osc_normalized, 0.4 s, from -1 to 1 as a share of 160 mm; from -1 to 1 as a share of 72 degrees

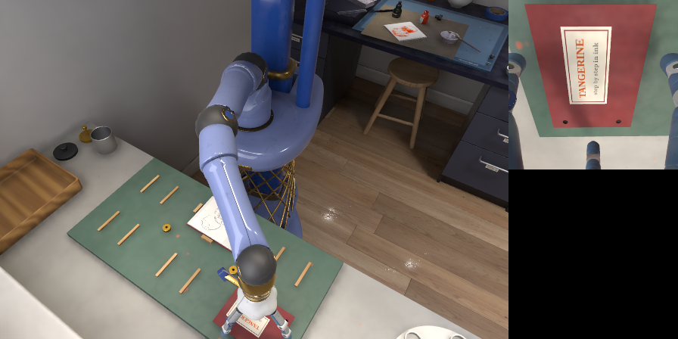R 647 227 57, -1 2 -100, -71 70 2, 142, tips 0 -82 147, 71 41 147, -71 41 147. Base. Camera 965 325 949, -63 -21 -75, -33 95 0

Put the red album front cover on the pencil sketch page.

[0.007, -0.003, -0.113, -0.009, -0.001, 0.004, -1.00, 0.000, 0.000, 0.000, 0.000, 0.000, 0.000, 0.000, 0.000, 0.000, 0.000, 0.000, 0.000]
